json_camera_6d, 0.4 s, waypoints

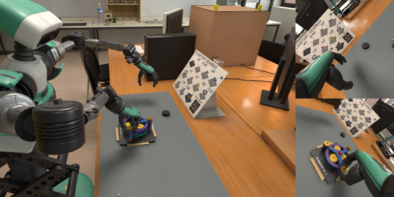R -82 127 901, -2 88 48, 80 -27 54, 21, tips 14 29 123, 24 65 124, 6 65 125, -11 43 56, -22 42 51. L -2 -85 1211, -1 87 49, -99 -6 9, 67, tips 15 -6 124, 24 -88 125, 6 -87 125, -10 -40 66, -21 -39 60. Base. Camera 1377, 2 -87 -49
{"right": {"position": [-0.082, 0.127, 0.901], "rotation": [-0.601, -0.395, 0.695, 0.799, -0.273, 0.535], "gripper": 0.021, "thumb": [0.014, 0.029, 0.123], "index": [0.024, 0.065, 0.124], "middle": [0.006, 0.065, 0.125], "ring": [-0.011, 0.043, 0.056], "little": [-0.022, 0.042, 0.051]}, "left": {"position": [-0.002, -0.085, 1.211], "rotation": [-0.109, 0.483, -0.869, -0.994, -0.065, 0.089], "gripper": 0.067, "thumb": [0.015, -0.006, 0.124], "index": [0.024, -0.088, 0.125], "middle": [0.006, -0.087, 0.125], "ring": [-0.010, -0.040, 0.066], "little": [-0.021, -0.039, 0.060]}, "base": [0.000, 0.000, 0.000]}

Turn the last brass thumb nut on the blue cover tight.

{"right": {"position": [-0.081, 0.127, 0.901], "rotation": [-0.953, -0.161, 0.256, 0.302, -0.458, 0.836], "gripper": 0.007, "thumb": [0.016, 0.041, 0.120], "index": [0.023, 0.061, 0.124], "middle": [0.006, 0.059, 0.123], "ring": [-0.010, 0.041, 0.063], "little": [-0.021, 0.040, 0.057]}, "left": {"position": [-0.003, -0.085, 1.211], "rotation": [-0.109, 0.483, -0.869, -0.994, -0.064, 0.089], "gripper": 0.066, "thumb": [0.015, -0.006, 0.124], "index": [0.024, -0.087, 0.125], "middle": [0.006, -0.087, 0.125], "ring": [-0.010, -0.040, 0.066], "little": [-0.021, -0.039, 0.060]}, "base": [0.000, 0.000, 0.000]}
